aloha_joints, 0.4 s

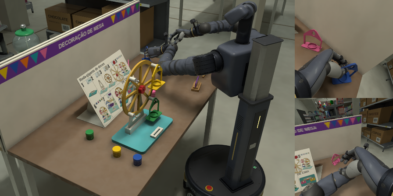R joints 94 13 -80 115 41 -68 122, 464 177 282, 9 73 -67, 99 3 16, 20, tips 15 29 124, 24 64 126, 6 64 125, -10 40 66, -21 39 59. L joints 63 15 -67 66 -8 -83 157, 777 175 97, 88 -6 -47, -7 -100 0, 0, tips 15 -38 124, 24 -52 126, 6 -53 125, -10 -40 63, -21 -39 56. Torso joints 574. Base. Camera -1083 1179 1049, 74 -40 -54, -47 -88 0
[1.093, 0.258, -1.164, 1.157, -0.134, -1.455, 2.732, 0.00, 0.015, -0.038, 0.124, 0.024, -0.052, 0.126, 0.006, -0.053, 0.125, -0.010, -0.040, 0.063, -0.021, -0.039, 0.056, 1.635, 0.233, -1.395, 2.014, 0.709, -1.191, 2.127, 0.20, 0.015, 0.029, 0.124, 0.024, 0.064, 0.126, 0.006, 0.064, 0.125, -0.010, 0.040, 0.066, -0.021, 0.039, 0.059, 0.574, 0.000, 0.000, 0.000]

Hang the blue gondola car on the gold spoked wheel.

[1.120, 0.298, -1.125, 1.244, -0.109, -1.470, 2.669, 0.00, 0.020, -0.076, 0.102, 0.018, -0.030, 0.115, 0.004, -0.035, 0.114, -0.010, -0.040, 0.058, -0.021, -0.040, 0.053, 1.636, 0.231, -1.395, 2.013, 0.709, -1.191, 2.127, 0.21, 0.015, 0.029, 0.125, 0.024, 0.065, 0.126, 0.006, 0.064, 0.125, -0.010, 0.040, 0.066, -0.021, 0.039, 0.059, 0.574, 0.000, 0.000, 0.000]
